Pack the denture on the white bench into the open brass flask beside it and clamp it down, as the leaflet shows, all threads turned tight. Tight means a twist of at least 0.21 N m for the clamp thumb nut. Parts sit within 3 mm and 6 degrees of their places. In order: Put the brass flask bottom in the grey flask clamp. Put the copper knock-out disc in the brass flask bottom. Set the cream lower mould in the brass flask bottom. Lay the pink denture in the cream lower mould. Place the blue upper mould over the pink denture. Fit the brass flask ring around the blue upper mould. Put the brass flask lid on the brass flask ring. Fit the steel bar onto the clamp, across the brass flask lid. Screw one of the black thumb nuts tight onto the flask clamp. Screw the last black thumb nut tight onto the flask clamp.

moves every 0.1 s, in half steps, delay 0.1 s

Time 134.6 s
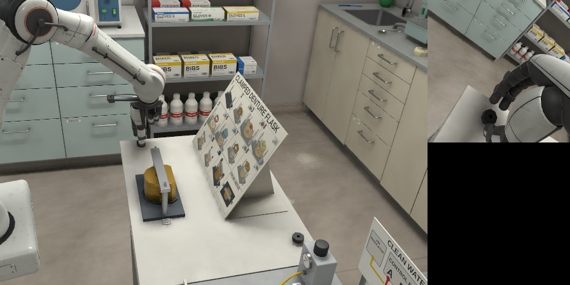C532 R447697572500600500475500597037t521537676i534596678m509595678r486557594l470556585e407571477

R500512500500500498500
R500524502
R498526500
R500520498
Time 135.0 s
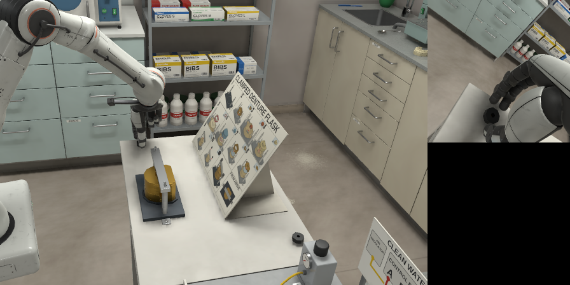C532 R447701572500600500475500597037t521537676i534596678m509595678r486557594l470556585e408573479

R500512498
R500504498
hold
Ri500501500
Rt500502500i500496500m500497500
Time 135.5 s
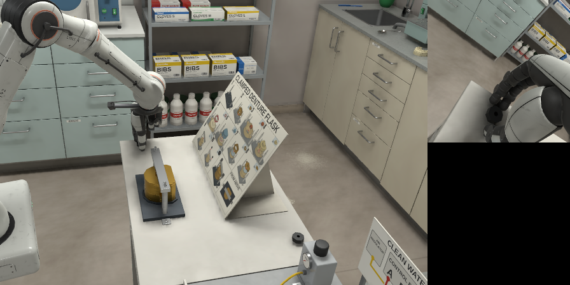C532 R447703572500600500475500597037t521537676i534595678m509595678r486557594l470556585e409573480

Rt500504500i500494500m500495500
R499498496t500504500m500495500
Rt500504500i500493499m500495500
Rt500503500i500494500m500495500
Rt500503500i500494500m500495500
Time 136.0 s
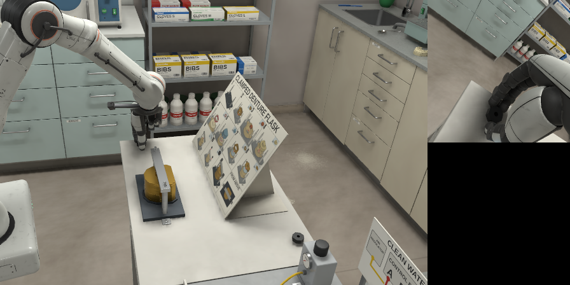C532 R447703572500600500475500597026t521542676i534588678m509589678r486557594l470556585e409573480

Rt500499500i499499500m500499500
Rt501506499i499498499m500498499r500500499l500500499
Rt501512497i499496498m500496498r500500496l501500496
Rt501516496i499493498m500494497
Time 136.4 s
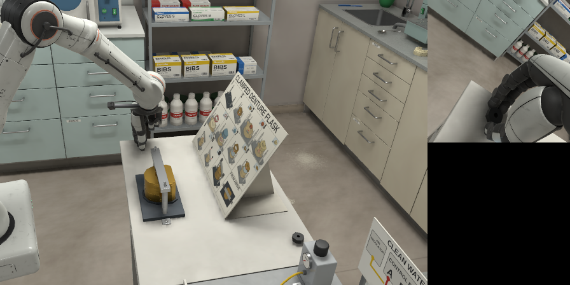C532 R447703572500600500475500597024t521542677i534586678m509587678r486557593l470556584e409573480

R499494496r500500496l501501496
R502478491500496500500t501515496i498492497m499493497r500500496l501501496
R507458480502488500500r500500496
R519438454502474500500r500501496l501501497
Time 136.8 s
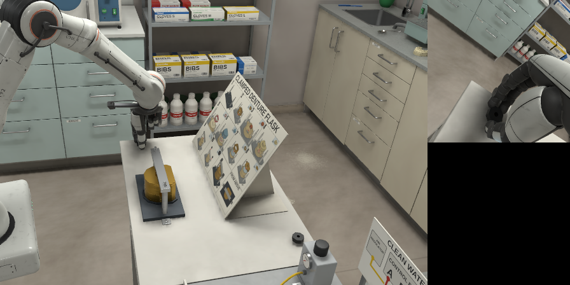C532 R448700571501600500473500596022t521543676i534586678m509587678r486557587l470557579e408572478

R529426427500460500500i499492498r500501496l500501497
R537420410498450500500
R542418400496444501500r500501496l500501497
R543424396496442501500
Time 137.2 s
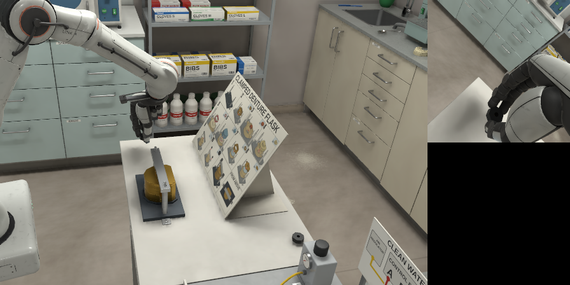C532 R454684555502600502444499583021t521543676i534586678m508586678r486558583l470558575e410568469

R543432394497442503500
R543442394495442503500r499502498l500501498
R541458403494446501500
R528486431494460501500
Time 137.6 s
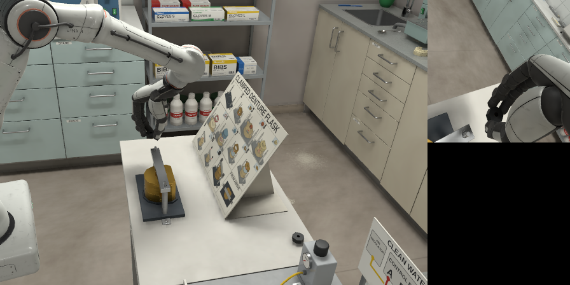C532 R463670534502600503414499552021t521543676i534586678m508586678r486559580l469559573e414569465

R514510459494476501500
R506514482
hold
R500498498496500501500
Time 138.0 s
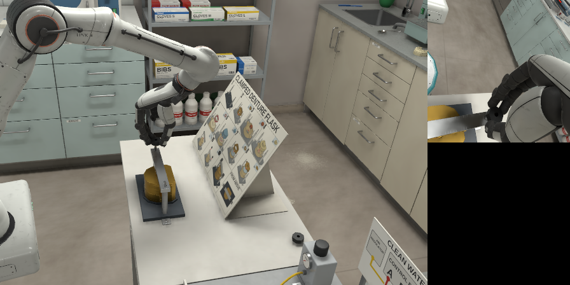C532 R467671526501600502408500538021t521543676i534586678m508586678r486560580l469559572e417571465

hold
hold
R495504497498498500500
R493508498
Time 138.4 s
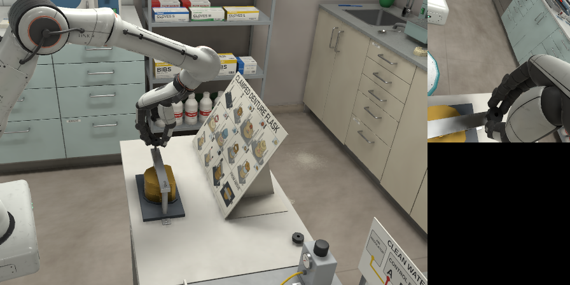C532 R467671526500600501407500538021t521543676i534586678m508586678r486560580l469559572e418571466

R496512499
R500512498500500502500
R500512498
R500510498
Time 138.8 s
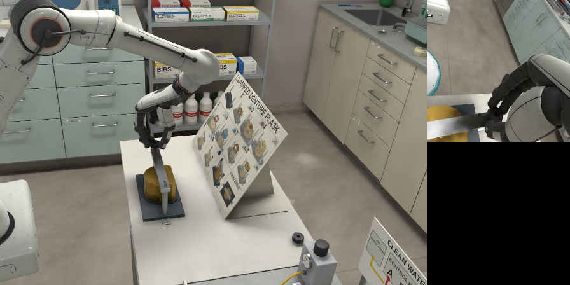C532 R466674526499600500407499537021t521543676i534586678m508586678r486560580l469559572e419573467

hold
hold
hold
R499500496500520498500
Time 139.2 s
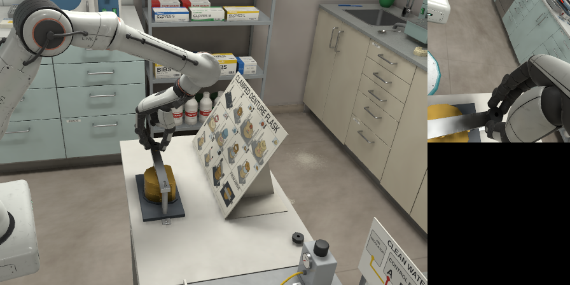C532 R466675526499600500407499537021t521543676i534585678m508586677r486560580l469559572e419573467

R499500496500542498500
R499500494502562500500
R499500494502580500500
R499498494501590498500
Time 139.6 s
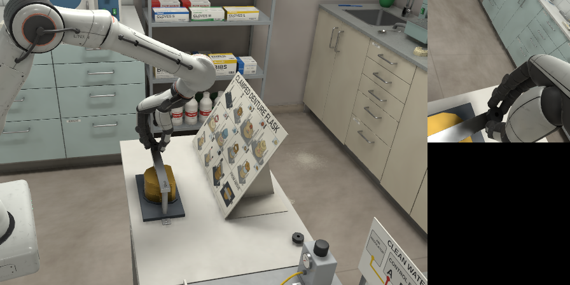C532 R466675526499600499426500567021t520544676i534585678m508587677r486560580l469559572e412566460

R497498495501592498500
R497498495501590498500
R496498493501586498500
R496498493501578496500
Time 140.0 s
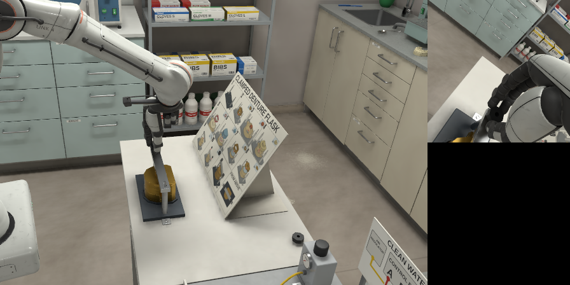C532 R466675526499600499484501599021t519544676i534586678m508587678r486560580l469559572e397558451

R496498493501572496500
R497498495501562496500
R497498495500552498500t504512497i498490497r500502499
R497498495500546498500
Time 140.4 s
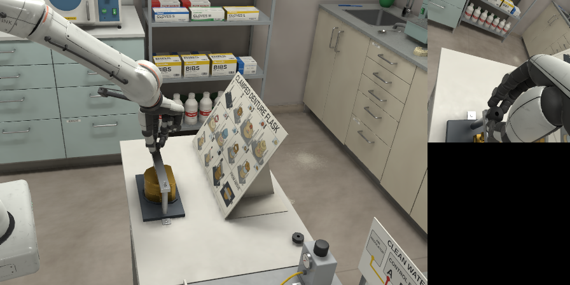C532 R466676526499600500534501594021t520545676i534586678m508588678r486560580l469559572e386555446

R497498495500538498500
R495498495500532498500
R495498495500528498500
R495498495498524499500
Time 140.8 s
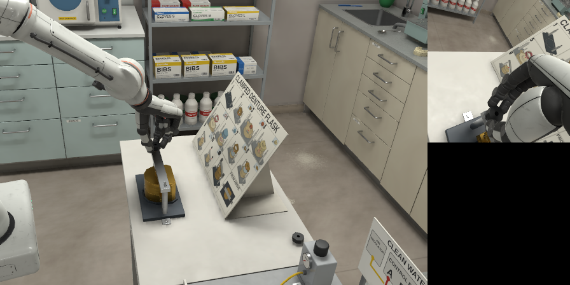C532 R466676526500600500559500581021t521545676i534587678m508588678r486561579l469559572e381555444

R495498495498522499500
R495498495500520500500
R495498495500520500500
R497498495498520500500
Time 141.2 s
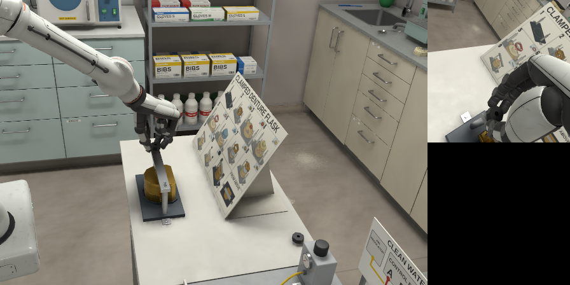C532 R466676526500600500571500570021t521545676i534587679m508588678r486561579l469559572e379555443

R495498495498518500500
R495498495498518500500
R495498495500520500500
R495498495500524500500
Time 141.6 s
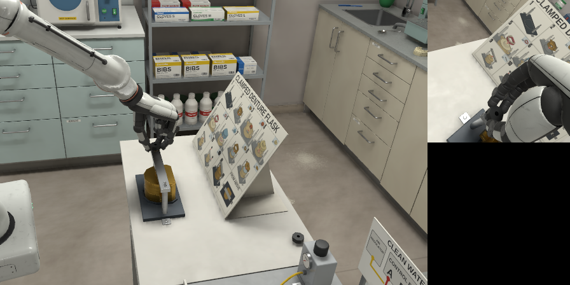C532 R466676526500600499580501560021t521545676i534587679m508588678r486561579l469559572e379554443

R495498495498528500500
R495498497498534500500
R495498497498540500500
R493498498498554500500
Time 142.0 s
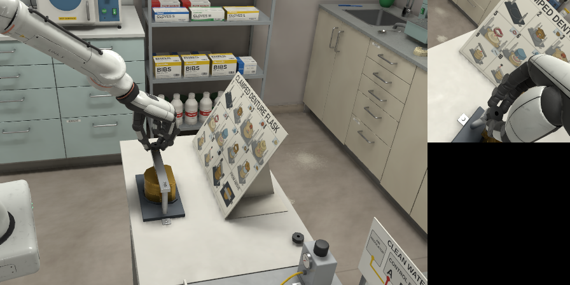C532 R466676526500600499592501540021t521545676i534587679m508588678r486561579l469559572e379555445

R495498497498568500500
R496498499498578499500
R496498499498584499500i497488496
R496498499498590500500
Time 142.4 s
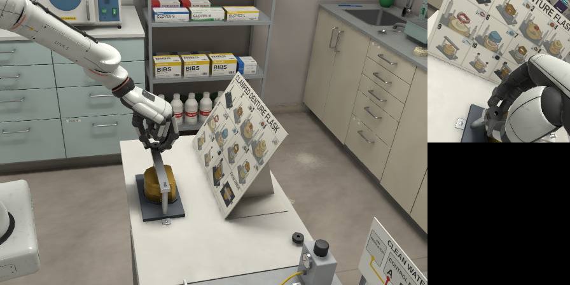C532 R466675526500600499599500489021t522545676i535587679m508588678r486561579l469559572e384556454

R498498500499594502500
R498498500499596502500
R498498500498600500500
R498498500498602500500
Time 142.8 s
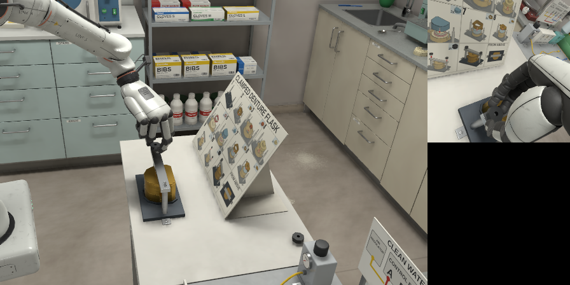C532 R466675526500600500568500427021t522545676i534587678m508587678r486561579l469559572e394563472

R498498500499604502500t500512497
R500498500500606502500
R500498500500604502500
R500498498500604502500
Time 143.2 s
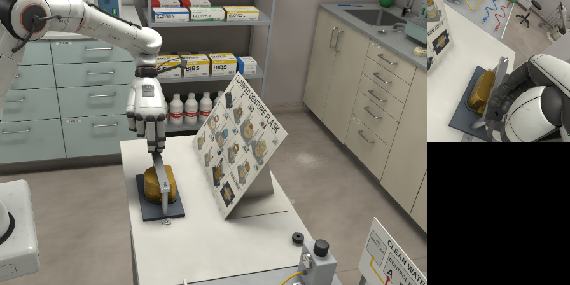C532 R466675526500600499496499400021t521545676i534587678m508587678r486561579l469559572e407575483

R500498498502602501500
R500498498502602501500
R500498498502600501500
R500498498502592501500
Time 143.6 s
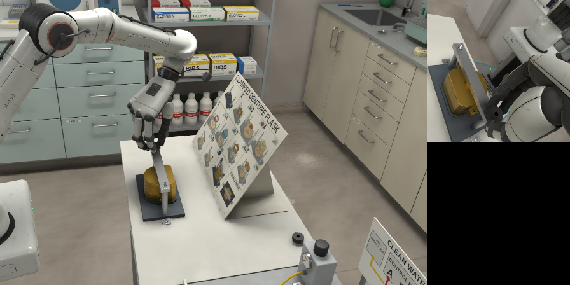C532 R467676526500600499428499431021t521545676i534586678m508587678r486561579l469559572e419581483

R501496498504584501500
R501496498504568501500
R501496498504550501500
R500496498504526499500
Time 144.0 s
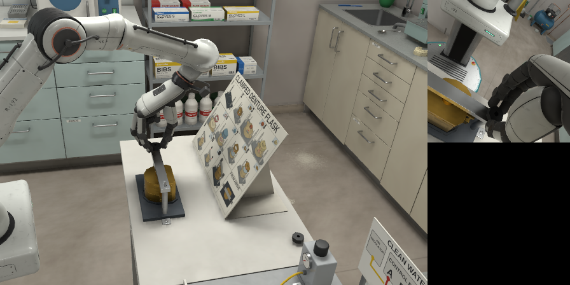C532 R467675526499600499402499482021t521545676i534586678m508587678r486561579l469559572e422579476

R500496498504508499500
R500496498502500500500
hold
hold
